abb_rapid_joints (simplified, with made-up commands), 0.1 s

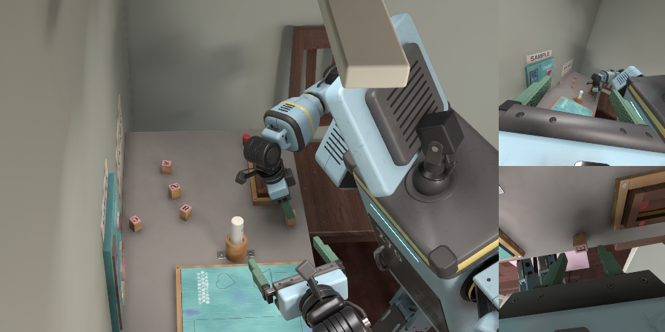R joints -47 60 46 137 79 -97 41, 134 -430 67, -36 13 -92, -32 -95 -1, 57. L joints 92 29 -26 104 -63 73 -16, 444 65 528, -8 -98 -18, -99 7 8, 110. Torso joints 440. Base. Camera 937 822 1550, -35 -65 -67, -90 44 4
T_ROB_R: MoveAbsJ [-46.6,60.0,45.8,137.2,78.8,-97.1,41.4], v10, fine, tool0;
T_ROB_R: g_MoveTo 57.5;
T_ROB_L: MoveAbsJ [92.4,29.5,-25.6,103.7,-62.7,72.8,-16.5], v10, fine, tool0;
T_ROB_L: g_MoveTo 110.0;
Set_torso [439.9];
Set_base [0.0,0.0,0.0];

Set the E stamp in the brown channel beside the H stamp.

T_ROB_R: MoveAbsJ [-46.4,60.0,44.8,136.5,78.4,-96.1,41.1], v40, fine, tool0;
T_ROB_R: g_MoveTo 41.5;
Set_base [0.1,-0.1,0.0];
